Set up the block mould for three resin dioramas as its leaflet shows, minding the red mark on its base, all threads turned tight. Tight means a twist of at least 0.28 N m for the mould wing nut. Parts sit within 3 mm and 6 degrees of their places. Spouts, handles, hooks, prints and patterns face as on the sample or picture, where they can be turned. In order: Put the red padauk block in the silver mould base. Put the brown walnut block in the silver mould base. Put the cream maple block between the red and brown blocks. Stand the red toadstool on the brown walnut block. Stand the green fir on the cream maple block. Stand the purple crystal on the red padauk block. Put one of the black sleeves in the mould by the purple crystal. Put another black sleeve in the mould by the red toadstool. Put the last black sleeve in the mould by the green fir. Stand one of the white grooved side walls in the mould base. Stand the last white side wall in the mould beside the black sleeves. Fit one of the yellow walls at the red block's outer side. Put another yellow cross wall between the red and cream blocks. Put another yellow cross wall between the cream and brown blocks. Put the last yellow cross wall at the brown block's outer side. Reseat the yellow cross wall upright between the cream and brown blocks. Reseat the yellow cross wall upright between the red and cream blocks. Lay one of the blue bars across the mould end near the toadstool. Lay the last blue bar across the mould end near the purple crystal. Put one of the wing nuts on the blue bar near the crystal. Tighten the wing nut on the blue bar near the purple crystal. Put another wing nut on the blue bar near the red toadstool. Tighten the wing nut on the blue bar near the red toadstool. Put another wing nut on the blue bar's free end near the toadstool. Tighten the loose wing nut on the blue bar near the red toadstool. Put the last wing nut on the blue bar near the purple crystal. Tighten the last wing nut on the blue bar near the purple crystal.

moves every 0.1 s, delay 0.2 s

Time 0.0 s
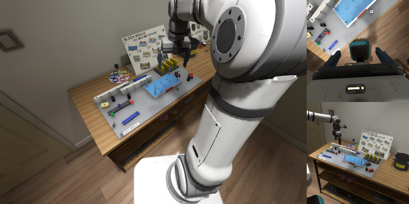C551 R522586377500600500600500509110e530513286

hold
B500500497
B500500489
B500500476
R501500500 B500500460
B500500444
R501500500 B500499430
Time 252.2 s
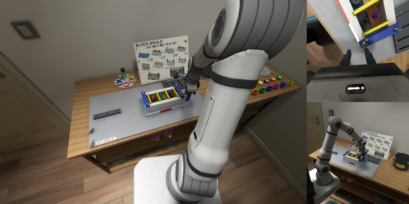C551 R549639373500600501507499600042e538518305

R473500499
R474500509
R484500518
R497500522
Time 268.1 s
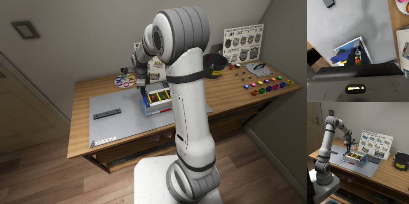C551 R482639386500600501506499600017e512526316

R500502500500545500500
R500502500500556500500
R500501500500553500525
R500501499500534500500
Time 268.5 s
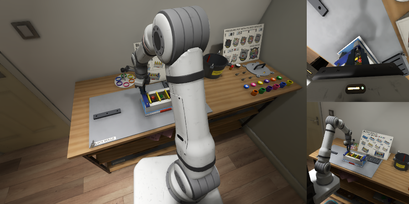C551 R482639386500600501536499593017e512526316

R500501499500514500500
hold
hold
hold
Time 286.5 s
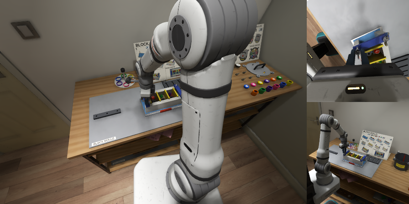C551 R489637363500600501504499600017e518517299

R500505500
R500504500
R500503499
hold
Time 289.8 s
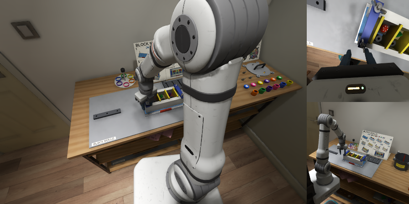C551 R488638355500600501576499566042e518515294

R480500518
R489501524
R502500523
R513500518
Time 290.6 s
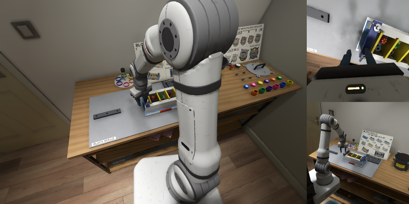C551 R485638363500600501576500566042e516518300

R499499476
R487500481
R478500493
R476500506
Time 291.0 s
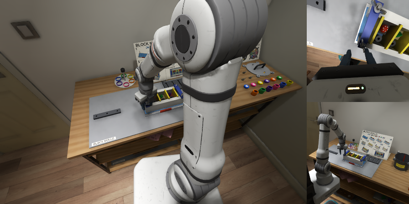C551 R488638355500600501576499566042e518515294

R480500518
R488500525
R501500524
R513500518
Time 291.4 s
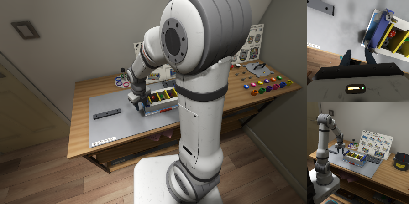C551 R480638357500600501576499565042e515517297

R521500506
R524500494
R520499482
R514499479500500500500
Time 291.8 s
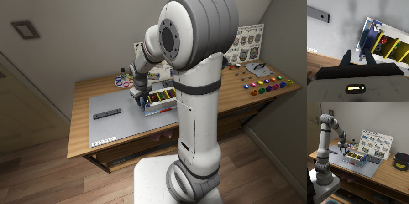C551 R485639363500600501576500566042e516518300

R505501496
R499503516
R498504518
hold
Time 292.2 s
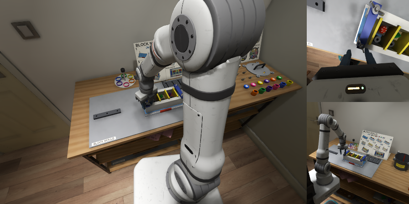C551 R489639360500600501575500566042e518517300

R500499500
R500499500500500500460
R500500500500500500460
R500500500500500500460
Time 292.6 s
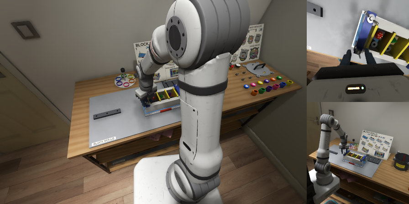C551 R489639363500600501575500566042e517518301

R500500500500500500466
hold
R499500499
R499500499500503500500
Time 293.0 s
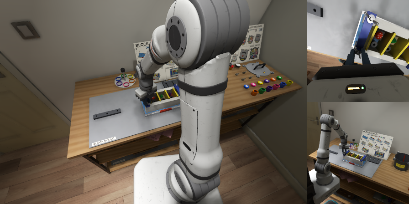C551 R489639363500600501575500566017e517518301

R499500499500520500500
R499500499500538500500
R499500499500547500500
R499500499500549500500
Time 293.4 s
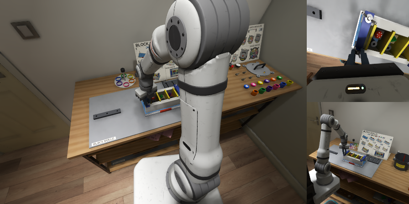C551 R489639363500600501586500550016e517518301

R499500499500550500500
R499500499500550500500
R499500499500550500500
R499500499500550500500
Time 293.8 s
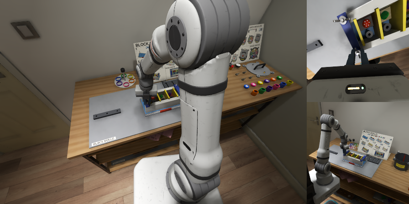C551 R489639363500600501598500482016e517518301

R498500499500549500500
R498500499500549500500
R498500499500550500500
R498500499500548500500
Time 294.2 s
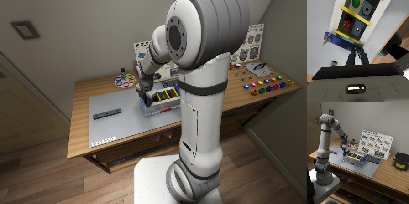C551 R489639363500600501563501423016e517518301

R498500499500539501500
R498500499500529501500
R498500499500523501500
R498500500500522501500
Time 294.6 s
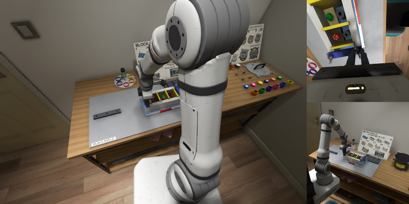C551 R489640363500600501508501400016e517518300

R498500500500523501500
R499500500500522501500
R499500500500517500500
R499500500500513500500
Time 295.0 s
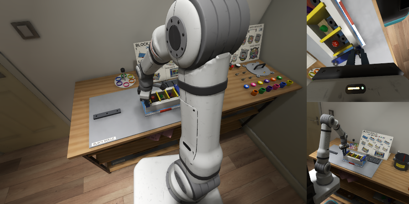C551 R489640363500600501477501403016e517518301

R499500500500510500500
R499500500500509501500
R500500500500499500500
hold
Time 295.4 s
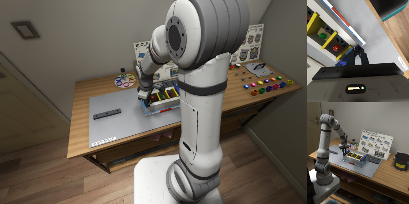C551 R489640363500600501463501407016e517518301

hold
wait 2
R500500500500499500510
R500500500500499500507
hold
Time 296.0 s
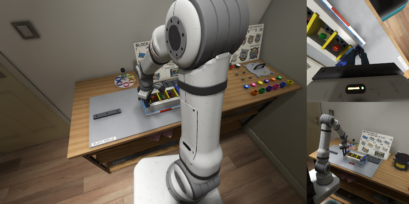C551 R489640363500600501464501407016e517518301

hold
hold
hold
R500492500
R501484502500498500500
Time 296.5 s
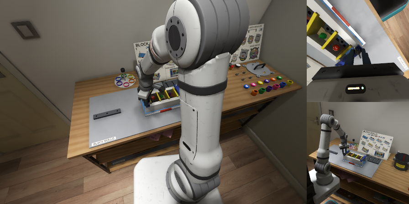C551 R489640363500600501465501406023e517518301

R504475509500491500500
R507473519500481500531
R512485532500470500500
R516502541500462500500
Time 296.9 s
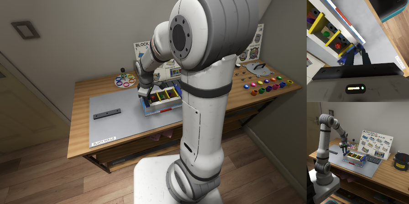C551 R490632366500600501473501404023e519516298

R517513546499457500500
R517515546500456500500
R518515546500456500500
R518515546501456500500
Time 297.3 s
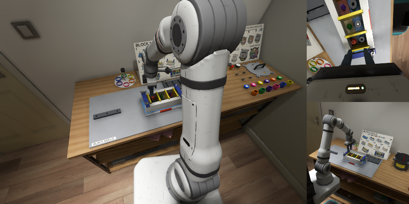C551 R497633383500600500528500404045e519522312

R518516546501456500500
R518515545501455500500
R518514546500455500500
R517514546500456500500
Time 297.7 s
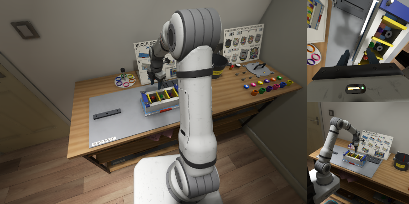C551 R504638400500600500575500434054e520529323

R517514546501456500500
R517513545501456500500
R518514543501458500500
R516516540501462500500
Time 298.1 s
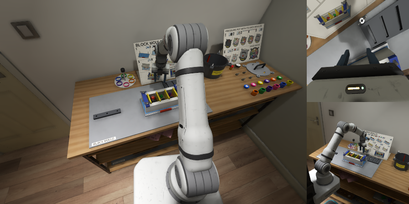C551 R511644419500600500600500492054e523541338

R511517529501472500500
R506516517500482500500
R503511508500491500500
R502507503
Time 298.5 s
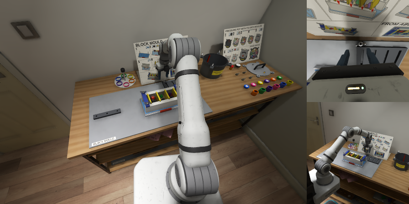C551 R518652436500600500589500546054e526557351

R500504501
R500503500
hold
hold
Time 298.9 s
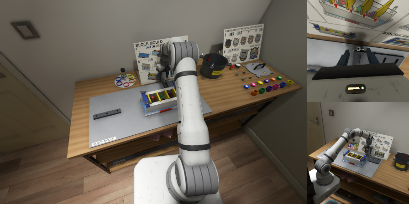C551 R519655437500600500586500551054e526559353

hold
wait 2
R501507499
R501514499500501499500
R501519499
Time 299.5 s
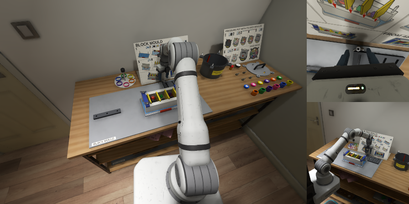C551 R519656437500600500586500551054e526559353

R500517500
R500510500
R500503500
hold
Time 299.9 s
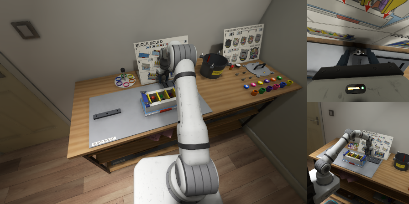C551 R519662437501600500587500550054e526562354

R500499500500500500481
R500500500
hold
hold
hold
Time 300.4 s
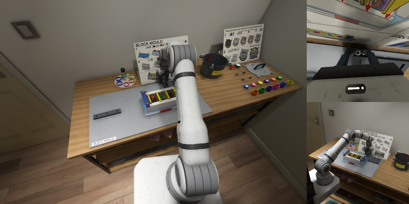C551 R519663437501600500587500550047e526562355

hold
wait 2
R500491500
R501481499
R504468494
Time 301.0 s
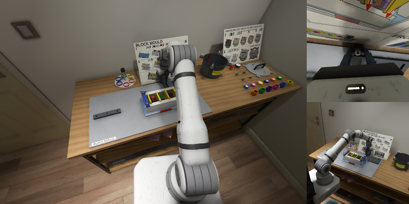C551 R519663437501600500587500550040e526562355

R507461486
R513460475500499501500
R518465465
R521469459500499500500
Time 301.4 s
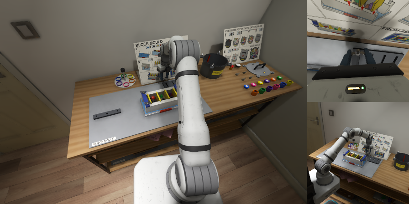C551 R521649433500600500587500550040e528550347

R522471457500499499500
R523473457500498500500
R522477459
R518486466499499500500
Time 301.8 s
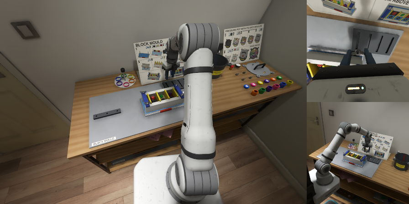C551 R530636416500600501586499552040e532534331

R512496475
R507504487
R503506495
R501505498
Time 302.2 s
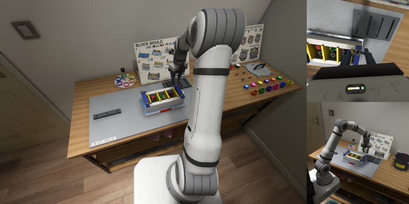C551 R536632403500600500585500553040e534527322

R500503499
R500501500
hold
hold
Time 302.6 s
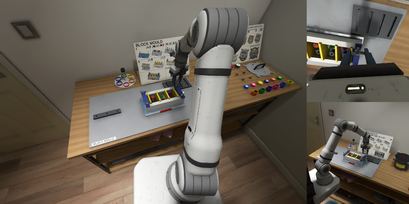C551 R537633403500600500585500553040e534528323

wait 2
R500501500
R500503500500500499500
R501505500
R500506500
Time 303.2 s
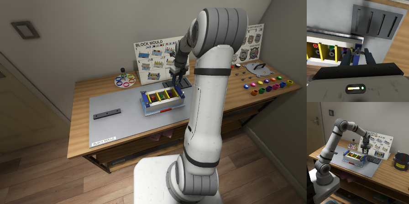C551 R537634403500600500585500553040e534528323

R500505500
R500505500
R500505500
R500505500
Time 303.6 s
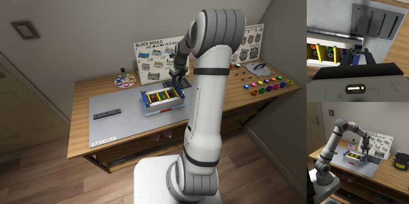C551 R537636403501600500585499553040e534528324

R500505500
R500505500
R500504500
R500502499
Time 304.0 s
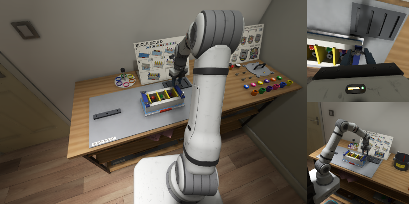C551 R537639403501600500585499553041e534529325

R500502500
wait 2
R500502500500522500500
R500501500500545500500
R500501500500556499500
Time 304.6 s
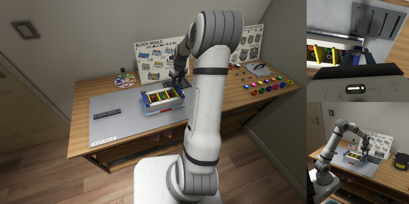C551 R537639403501600500586499550040e534529325

R500501500500553499510
R499501500500535499509
R499501500
hold
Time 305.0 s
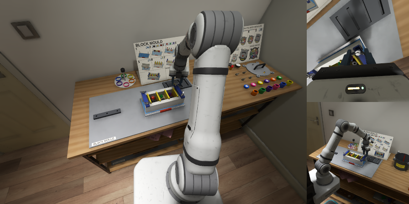C551 R537639403501600499597499476046e534530326

R501499500500497500500
R500499500500479500500
R500500500500458500500
R500500499500448501500
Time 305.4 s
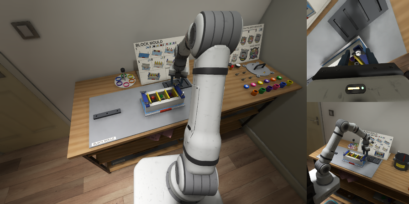C551 R537639403501600499598499479049e534530326

R500500499499447501500
R500500500499446500500
R500500500500446500493
R500499500500446501500
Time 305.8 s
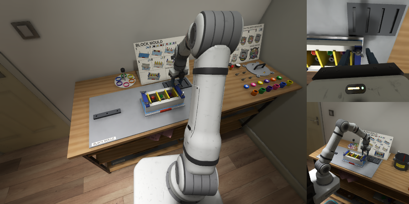C551 R537639403501600499581500558049e534530326

R499499501500450501500
R492499510500468500500
R485499520
R490499525500498500500
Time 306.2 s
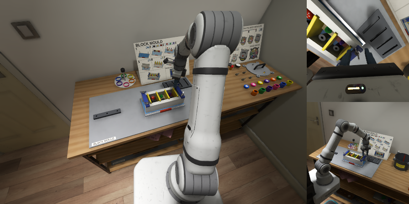C551 R536639404501600500528500596042e534530327

R502500523
R516500517
R524500508
R527500496
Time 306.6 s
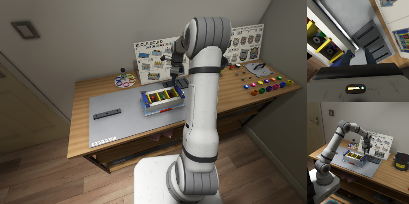C551 R536639413501600499526500596043e534535333

R523499486
R511499479
R498499477
R485499482
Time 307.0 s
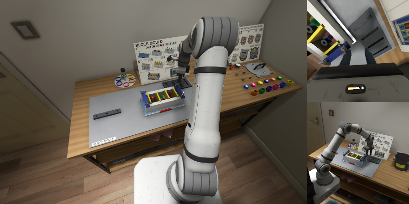C551 R544639410501600500527500596042e537534331

R477499491
R473500504
R476500514
R488500521
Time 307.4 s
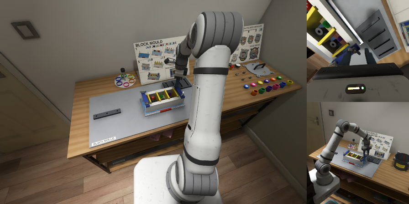C551 R536639405501600500527500596042e534531327

R502500522
R515500517
R524500509
R527500496
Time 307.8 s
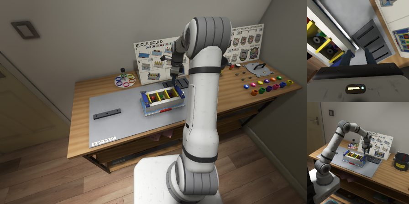C551 R536639413501600499527500596043e534535332

R523500486
R512499479
R499499478
R485499483
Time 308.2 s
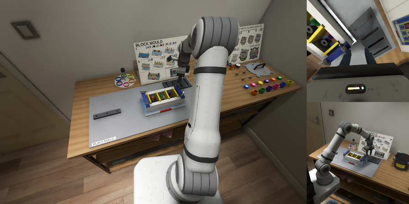C551 R544639409501600500527500596042e538533330

R476500490
R473500503
R476500514
R488500521
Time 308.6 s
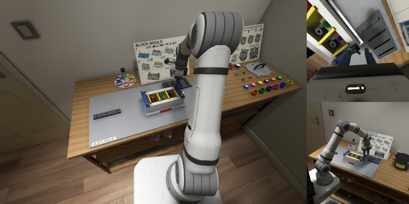C551 R537639405501600500527500596043e534531327

R501500522
R515500517
R524500509
R527500497
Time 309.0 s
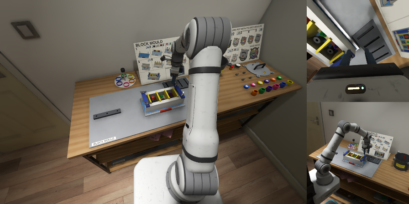C551 R536639413501600499527500596043e534535332

R523499486
R512499479
R499499477
R486500483
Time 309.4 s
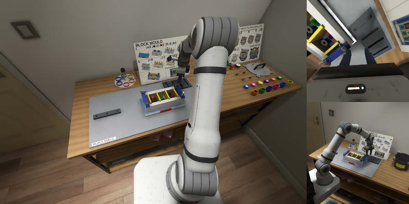C551 R544639410501600500527500596042e537534331

R477499491
R473500503
R476500510
R493502501
